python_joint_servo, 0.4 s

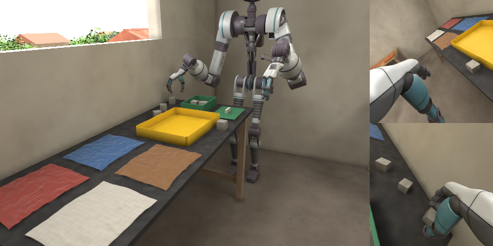R joints 7 14 8 123 -12 -99 43, 510 -410 114, 0 1 -100, 60 -80 -1, 63, tips 21 16 153, 30 99 155, 6 100 155. L joints 33 25 -3 101 24 -88 7, 723 350 214, 0 0 -100, -100 0 0, 119, tips 21 13 152, 30 -130 154, 6 -130 154. Torso joints 569. Base. Camera 2142 700 565, -79 -50 -35, -53 85 -3
right.servo_j([0.120, 0.240, 0.141, 2.152, -0.217, -1.737, 0.748])
right.gripper.move(0.063)
right.move_thumb(0.021, 0.016, 0.153)
right.move_index(0.030, 0.099, 0.155)
right.move_middle(0.006, 0.100, 0.155)
left.servo_j([0.581, 0.441, -0.055, 1.762, 0.423, -1.542, 0.131])
left.gripper.move(0.119)
left.move_thumb(0.021, 0.013, 0.152)
left.move_index(0.030, -0.130, 0.154)
left.move_middle(0.006, -0.130, 0.154)
torso.move(0.569)
base.move(0.000, 0.000, 0.000)

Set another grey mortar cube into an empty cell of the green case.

right.servo_j([0.121, 0.227, 0.195, 2.075, -0.281, -1.714, 0.832])
right.move_index(0.030, 0.100, 0.155)
left.servo_j([0.584, 0.442, -0.055, 1.764, 0.423, -1.544, 0.131])
